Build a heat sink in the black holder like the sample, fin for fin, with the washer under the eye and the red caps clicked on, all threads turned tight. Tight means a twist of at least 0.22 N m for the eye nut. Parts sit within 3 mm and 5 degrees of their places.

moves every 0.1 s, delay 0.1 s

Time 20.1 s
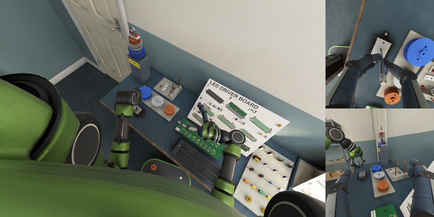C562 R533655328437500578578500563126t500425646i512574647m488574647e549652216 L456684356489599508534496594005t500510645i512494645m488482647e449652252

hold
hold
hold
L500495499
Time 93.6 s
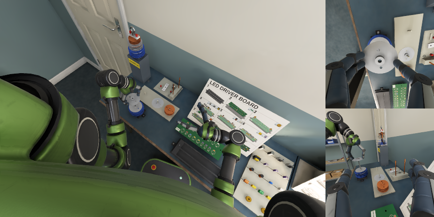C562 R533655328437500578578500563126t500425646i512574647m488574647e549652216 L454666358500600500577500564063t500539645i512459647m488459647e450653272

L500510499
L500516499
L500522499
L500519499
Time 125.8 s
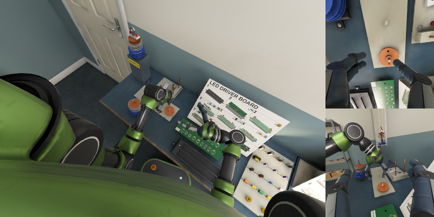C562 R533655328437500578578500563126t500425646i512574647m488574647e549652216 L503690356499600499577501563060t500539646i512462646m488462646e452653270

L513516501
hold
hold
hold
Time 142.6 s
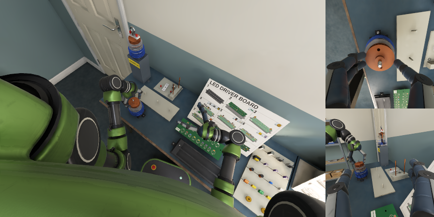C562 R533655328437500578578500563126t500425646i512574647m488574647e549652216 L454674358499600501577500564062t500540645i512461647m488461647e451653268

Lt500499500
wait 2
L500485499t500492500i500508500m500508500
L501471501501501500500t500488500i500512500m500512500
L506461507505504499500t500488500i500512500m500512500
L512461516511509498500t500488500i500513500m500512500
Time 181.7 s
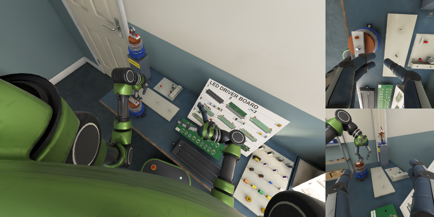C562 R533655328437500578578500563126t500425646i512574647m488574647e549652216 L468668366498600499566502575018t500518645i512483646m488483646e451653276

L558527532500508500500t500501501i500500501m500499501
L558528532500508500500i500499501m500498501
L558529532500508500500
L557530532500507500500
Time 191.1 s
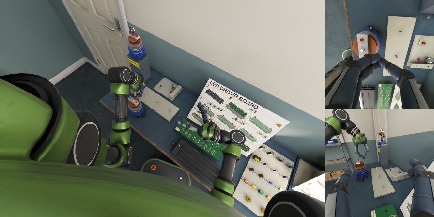C562 R533655328437500578578500563126t500425646i512574647m488574647e549652216 L462664363500600500564500577000t500506645i512494646m488497646e451653276

L476494484
L487498491
hold
hold
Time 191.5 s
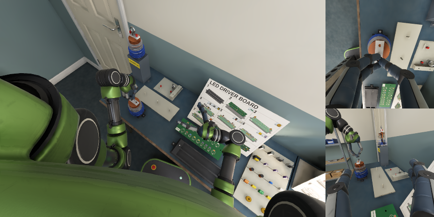C562 R533655328437500578578500563126t500425646i512574647m488574647e549652216 L454661358500600501561499579000t500506645i512494646m488497646e450653272

hold
hold
L499507499
L499514500
L499516500
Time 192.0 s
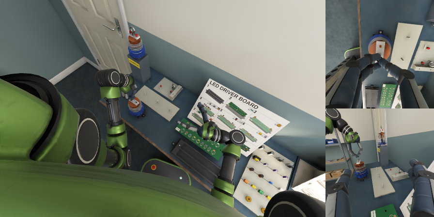C562 R533655328437500578578500563126t500425646i512574647m488574647e549652216 L454662358500600500561500579000t500506645i512494646m488497646e450653272

L499514499
L500510499
L500508499
hold
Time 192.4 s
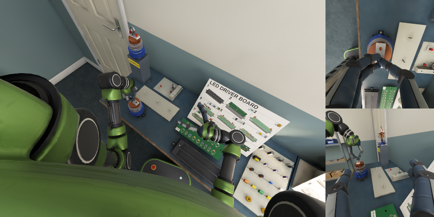C562 R533655328437500578578500563126t500425646i512574647m488574647e549652216 L453667358500600500561500579000t500506645i512494646m488497646e450653269

hold
hold
hold
Lt500498499i500503499m500501500
Lt500504500i500497500m500494501
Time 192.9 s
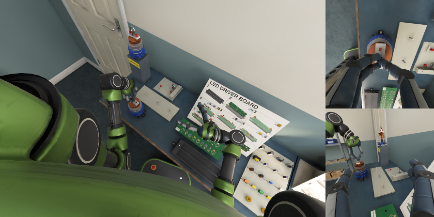C562 R533655328437500578578500563126t500425646i512574647m488574647e549652216 L453668358500600500561500579000t500506645i512494646m488497646e451653269

Lt500511500i500490500m500487500
Lt500513501i500488501m500486501
Lt500510501m500489501
Li500495500m500494500
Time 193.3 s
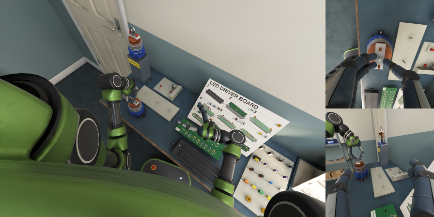C562 R533655328437500578578500563126t500425646i512574647m488574647e549652216 L453668358500600500561500579015t500517645i512484647m488485647e451653269

Lt500502500
Lm500499500
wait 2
L503490501t500502500i500498500m500498500
L509482506500501500500
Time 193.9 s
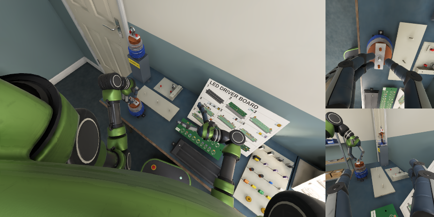C562 R533655328437500578578500563126t500425646i512574647m488574647e549652216 L453668358500600500561500579022t500520646i512481646m488481647e451653269

L523488517500504500500i500498500
L538501528500506500500
L549514535500508500500
L555520539500509500500
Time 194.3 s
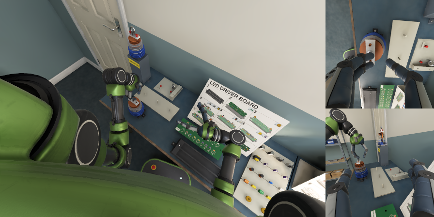C562 R533655328437500578578500563126t500425646i512574647m488574647e549652216 L461665364500600500564500577026t500522646i512479646m488479647e451653275

L556522540500509500500
L557523541500510499500
L557523541501510499500
L557523541501510499500
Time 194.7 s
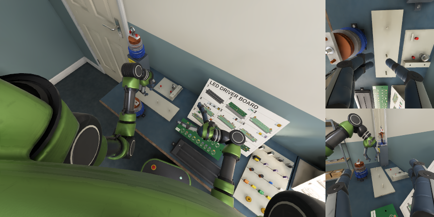C562 R533655328437500578578500563126t500425646i512574647m488574647e549652216 L477672376499600499571501570026t500522646i512479647m488479647e453652285

L557523541501509500500
L557524542501509500500
L557524542501509499500
L557524542501510499500
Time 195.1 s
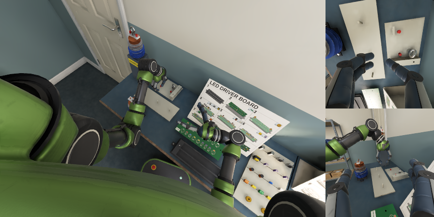C562 R533655328437500578578500563126t500425646i512574647m488574647e549652216 L494680389499600499578501563026t500522646i512479647m488479647e458648297

L555523541501510499500
L553523538501509499500
L543524531501507499500
L531523522501505499500
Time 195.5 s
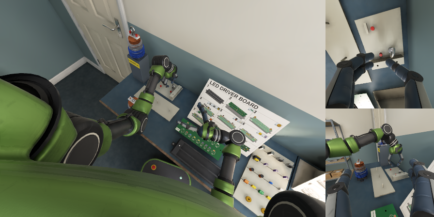C563 R533655328437500578578500563126t500425646i512574647m488574647e549652216 L511687402499600499584501555026t500522646i512479647m488479647e466641310

L518517512
hold
hold
L500501500
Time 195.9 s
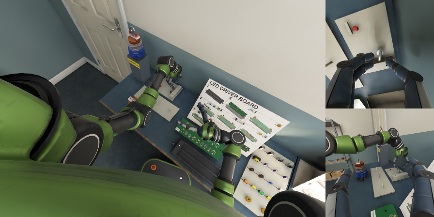C563 R533655328437500578578500563126t500425646i512574647m488574647e548652216 L517692406500600500586500552026t500522646i512479647m488479647e470637317

hold
hold
L500509500
L500520500
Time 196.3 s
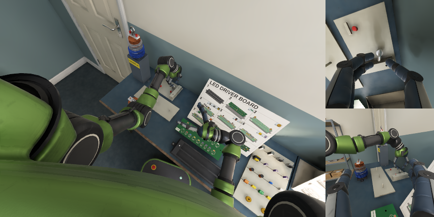C562 R533655328437500578578500563126t500425646i512574647m488574647e549652216 L517693406500600500586500552026t500522646i512479647m488479647e470636317

L500529500
L500532500
L499528500
L499521500
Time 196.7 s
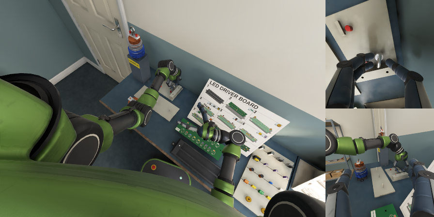C562 R533655328437500578578500563126t500425646i512574647m488574647e549652216 L517701407500600500586500552026t500522646i512479647m488479647e471636318

L499512499
L500506499
hold
hold
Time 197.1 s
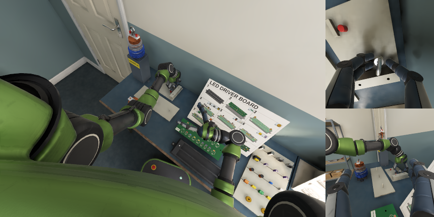C562 R533655328437500578578500563126t500425646i512574647m488574647e549652216 L517705407500600500586500552026t500522645i512479647m488479647e471635318

hold
Lt500496500i500504500m500504500
Lt500495500i500505500m500505500
Lt500495500m500505500
Lt500495500i500505500m500505500
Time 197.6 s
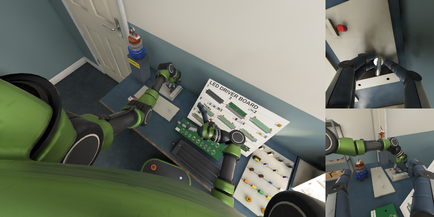C562 R533655328437500578578500563126t500425646i512574647m488574647e549652216 L517705407500600500586500552019t500519645i512483647m488482647e471635318

Lt500495500i500505500m500505500
Lt500495500i500505500m500505500
Lt500497499i500502499m500502499
Lt500493497i500504498m500505498
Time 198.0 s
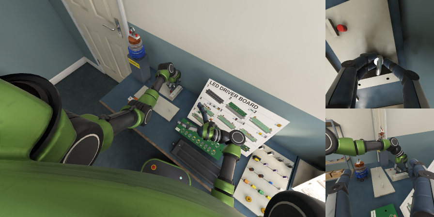C562 R533655328437500578578500563126t500425646i512574647m488574647e549652216 L518705407500600500586500552013t500516646i512486647m488485647e471635319

Lt500490495i500507497m500507497
Lt500490496i500508497m500508497
Lt500490496i500509497m500508497
hold
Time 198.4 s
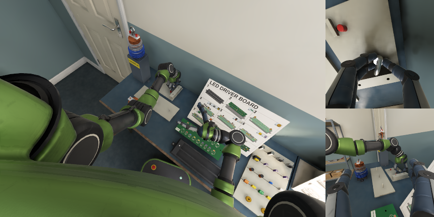C562 R533655328437500578578500563126t500425646i512574647m488574647e549652216 L517705407500600500586500552011t500514645i512486646m488487646e471635318

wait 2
R500498499 L499498499
R500494499e500495501 L499494499e500494501
R500487499e500488501 L499488499e500487501
R499480499e500479501 L500479499e501478501
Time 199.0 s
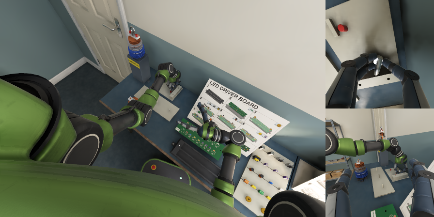C563 R533655328437500578578500563126t500425646i512574647m488574647e549652216 L517705407500600500586500552010t500514645i512486646m488487646e471636318

R499473499e501474501 L500471499e501473501
R499466499e501471501 L500465499e500471500
R500464499e500471501 L500463499e500470500
R500466499e500471501 L500465499e500470501
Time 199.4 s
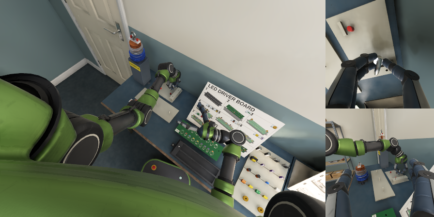C563 R533654328437500578578500563126t500425646i512574647m488574647e549653216 L517704407500600500586500552010t500514645i512486646m488487646e471637318

R500468499e500471501 L500467499e501470501
R500471499e500471501 L500470499e501470501
R499471499e500471501 L499470499e501470501
R499470499e500471501 L499470499e501470501
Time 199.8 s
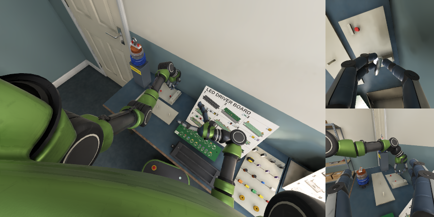C563 R533653328437500578578500563126t500425646i512574647m488574647e549653216 L517704407500600500586500552010t500514645i512486646m488487646e471637318

R499471499e501471501 L499471499e501469502
R500469499e500471501 L500469499e501469502
R500470499e500471501 L500470499e501469502
R500471499e500471501 L500470499e501469502
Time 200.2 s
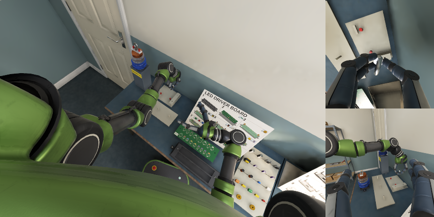C563 R533653328437500578578500563126t500425646i512574647m488574647e549653216 L517704407500600500586500552010t500514645i512486646m488487646e471637318

R500471499e500471501 L500470499e501469501
R499471499e500471501 L500470499e501469501
R499470499e500471501 L499470499e501469501
R499472498e500471501 L499471499e501469502
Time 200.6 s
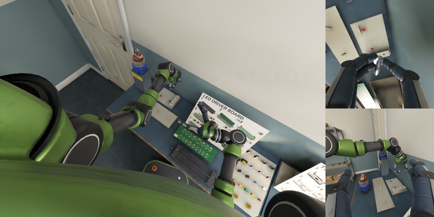C563 R533653328437500578578500563126t500425646i512574647m488574647e548653216 L517704407500600500586500552010t500514645i512486646m488487646e471637318

R500476498e500471501 L499475499e501469502
R500483498e500477501 L500482499e501474502
R500490499 L500489499
hold
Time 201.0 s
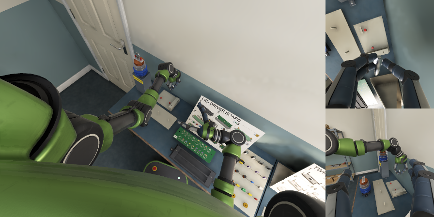C562 R533655328437500578578500563126t500425646i512574647m488574647e548653215 L517705407500600500585500552010t500514645i512486646m488487646e471636318

hold
hold
L487497490500496500500
L474496480500492500500
L459496468500488500500
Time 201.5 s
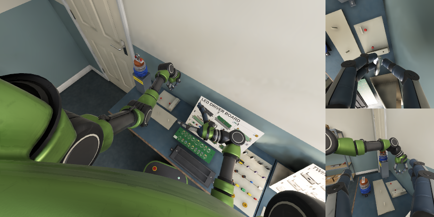C563 R533655328437500578578500563126t500425646i512574647m488574647e548652215 L517705406500600500585500552010t500514645i512486646m488487646e470636317

L449495461500485500500
L443494456500483500500
L441494454500482500500
L440494453500482501500
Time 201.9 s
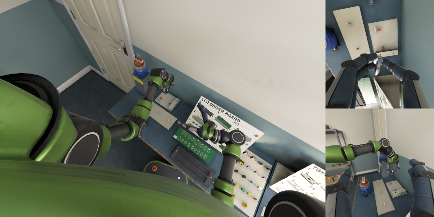C562 R533655328437500578578500563126t500425646i512574647m488574647e549652216 L503704396500600500577500564010t500514645i512486646m488487646e462645303

L440494454500481501500
L440494454500481501500t500492497i500509496
L440494453500481500500
L440495453500481500500
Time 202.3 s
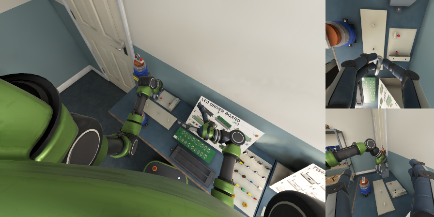C562 R533655328437500578578500563126t500425646i512574647m488574647e549652216 L485703383500600501563499578010t500514645i512486646m488487646e455652284

L440495453499482500500
L441495454499482501500
L444496456499483501500
L453500463500485501500
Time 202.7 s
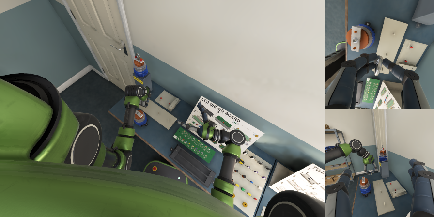C562 R533655328437500578578500563126t500425646i512574647m488574647e549652216 L467701369501600501547499588010t500514645i512487646m488487646e451653267

L464505472500489501500
L478506482500493501500
hold
hold
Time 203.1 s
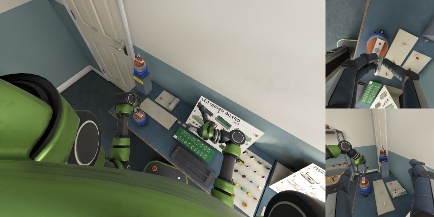C562 R533655328437500578578500563126t500425646i512574647m488574647e549652217 L455702359500600501534499594010t500514645i512487646m488487646e451653256

hold
hold
L499499499
L499501499
L499508500499500500500
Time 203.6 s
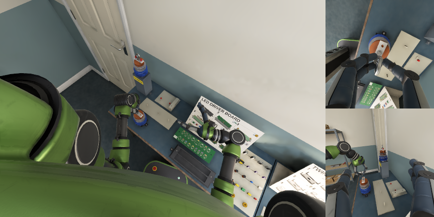C562 R533655328437500578578500563126t500425646i512574647m488574647e549652216 L454703358500600500533500594010t500514645i512487646m488487646e451653255

L499517500499500499500
L499521501498500499500
L499521500
L500517500
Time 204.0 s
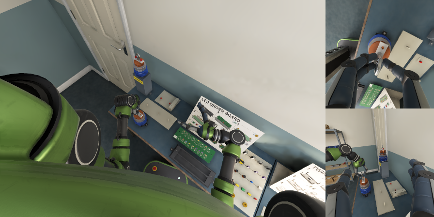C562 R533655328437500578578500563126t500425646i512574647m488574647e549652216 L453707358500600499533501594010t500514645i512487646m488487646e451653256

L500513499
hold
hold
hold
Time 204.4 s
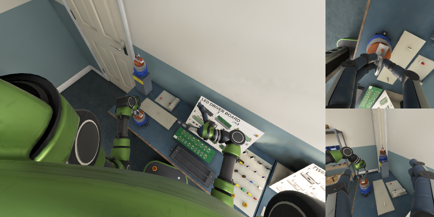C562 R533655328437500578578500563126t500425646i512574647m488574647e549652216 L453711359501600498533501594010t500514645i512487646m488487646e451653257

hold
L500498499
L500494499
L502494499
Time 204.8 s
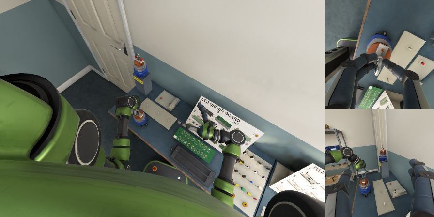C562 R533655328437500578578500563126t500425646i512574647m488574647e549652216 L453711359501600498533501594010t500514645i512487646m488487646e451653257

L503495499
L503499499
L502502499
L501504499
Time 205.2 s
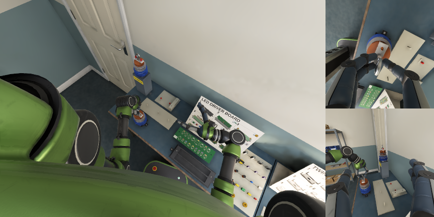C562 R533655328437500578578500563126t500425646i512574647m488574647e549652216 L454710359501600498533501594010t500514645i512487646m488487646e451653257

L500504499
L500503499
hold
hold
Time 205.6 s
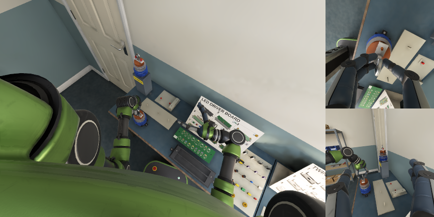C562 R533655328437500578578500563126t500425646i512574647m488574647e549652216 L454711359501600498533501594010t500514645i512487646m488487646e451653257

hold
L500498499
L499494499
L498494498
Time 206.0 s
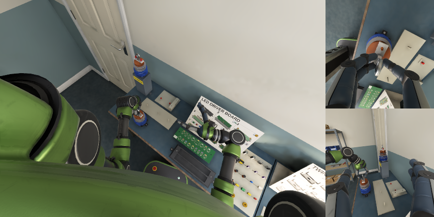C562 R533655328437500578578500563126t500425646i512574647m488574647e549652216 L454711359501600498533501594010t500514645i512487646m488487646e451653257

L496495497
L496499497
L497502498
L499504499
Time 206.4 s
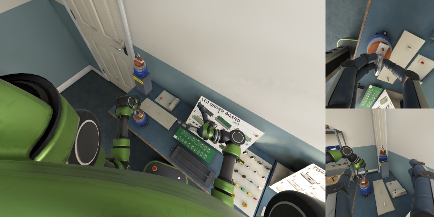C562 R533655328437500578578500563126t500425646i512574647m488574647e549652216 L453710358501600498533501594010t500514645i512487646m488487646e451653256

L500505499
hold
hold
hold
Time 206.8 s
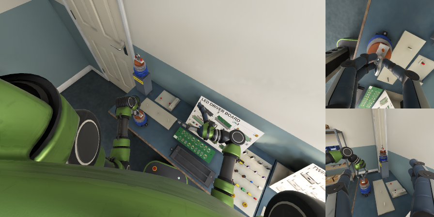C562 R533655328437500578578500563126t500425646i512574647m488574647e549652216 L453711359501600499533501594010t500514645i512487646m488487646e451653257

L500498498
L500494499
hold
hold
L501499499
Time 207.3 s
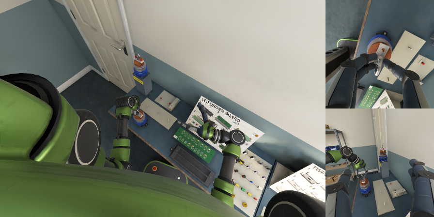C562 R533655328437500578578500563126t500425646i512574647m488574647e549652216 L453710358501600498533501594010t500514645i512487646m488487646e451653256

L501502499
L501504499
L500504499
L500503499
